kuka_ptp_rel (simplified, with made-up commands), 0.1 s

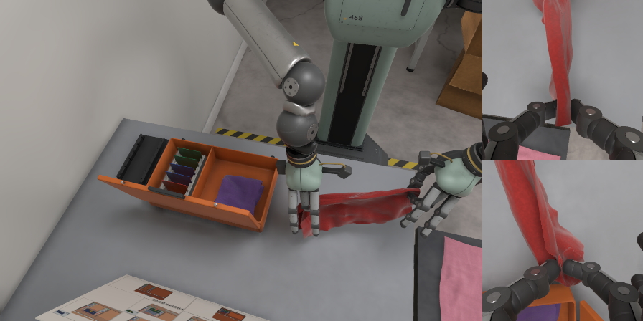R joints 114 19 -116 78 -61 24 150, 658 -79 190, 14 21 -97, 99 4 15, 0, tips 0 -11 143, 23 77 145, 0 7 145, -23 77 145. L joints 99 41 -86 88 -78 20 147, 599 137 220, 5 -42 -90, -100 -8 -2, 0, tips 0 11 143, 23 -78 145, 0 -5 144, -23 -87 141. Torso joints 672. Base. Camera 1020 -73 896, -51 -23 -83, -29 95 -9

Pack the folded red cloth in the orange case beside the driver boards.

R: PTP_REL {A1 -0.29, A2 0.29, A3 0.05, A4 0.44, A5 0.17, A6 -0.47, A7 0.39}
R: GRIP(0.0)
L: PTP_REL {A1 1.47, A2 -0.92, A3 -1.84, A4 -0.30, A5 0.24, A6 0.58, A7 -0.25}
SET_torso({t1 -1.0})
